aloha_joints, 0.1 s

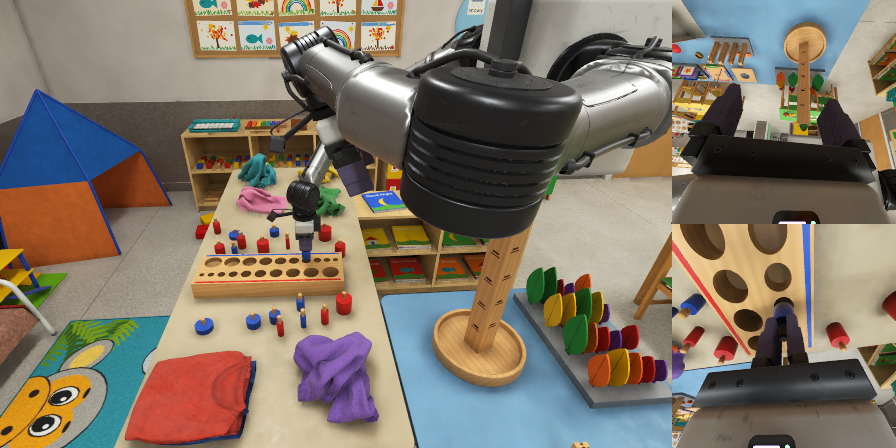R joints 60 38 -106 81 67 -54 57, 481 -249 115, 0 0 -100, -4 -100 0, 11. L joints 92 41 -87 117 115 -102 -111, 381 161 527, -40 7 -91, -18 -98 0, 94. Torso joints 537. Base. Camera 463 700 754, -7 -86 -51, -100 8 0
[1.604, 0.719, -1.521, 2.048, 2.015, -1.781, -1.938, 1.00, 1.043, 0.657, -1.848, 1.412, 1.175, -0.947, 0.990, 0.11, 0.537, 0.000, 0.000, 0.000]

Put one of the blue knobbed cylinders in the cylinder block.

[1.604, 0.719, -1.521, 2.048, 2.014, -1.781, -1.938, 1.00, 1.040, 0.656, -1.847, 1.409, 1.174, -0.943, 0.988, 0.00, 0.537, 0.000, 0.000, 0.000]
